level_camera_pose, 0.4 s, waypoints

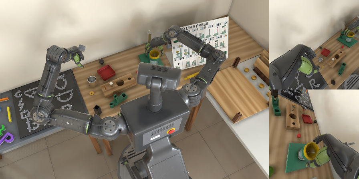R 104 1161 1071, 0 100 1, -98 -1 18, 83, tips 15 -2 125, 24 97 126, 6 96 125, -10 41 58, -22 41 53. L -294 897 775, 25 97 5, 15 1 -99, 35, tips 16 -21 125, 21 -72 125, 5 -72 125, -13 -72 122, -27 -75 109. Base. Camera 1309, -2 83 56, 100 3 0
R526790518500600501402499518083t500500500i500500500m500500500r500500500l500500500 L426724444525597505515501401035t500500500i500500500m500500500r500500500l500500500 B500500500

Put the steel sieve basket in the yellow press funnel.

R517780515500600501402499518087t500498500i500501500m500502500r500499505l501498506 L427724444525597505515501401036i500499500
